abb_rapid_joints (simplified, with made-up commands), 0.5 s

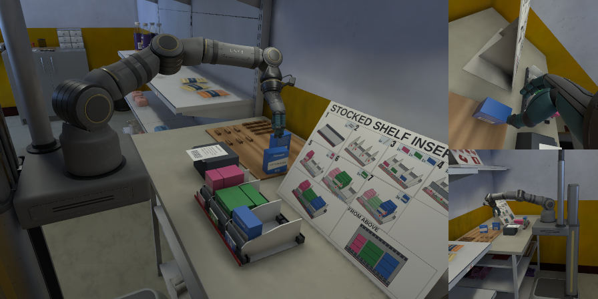R joints -31 67 -60 53 18 87 101, 575 -43 153, 3 2 -100, -34 -94 -3, 48, tips 13 9 105, 17 70 105, 4 69 105. Torso joints 577. Base. Camera 67 -730 495, 39 81 -44, 90 -42 3
MoveAbsJ [-30.9,66.8,-59.6,53.3,18.0,86.7,100.6], v10, fine, tool0;
g_MoveTo 47.5;
Set_thumb [12.8,9.4,104.7];
Set_index [17.4,69.8,105.5];
Set_middle [3.6,69.3,105.3];
Set_torso [577.4];
Set_base [0.0,0.0,0.0];

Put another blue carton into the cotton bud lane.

MoveAbsJ [-33.8,75.7,-56.6,39.8,16.6,68.2,99.0], v300, fine, tool0;
Set_thumb [12.9,9.1,104.7];
Set_index [17.3,70.0,105.5];
Set_middle [3.6,69.5,105.3];
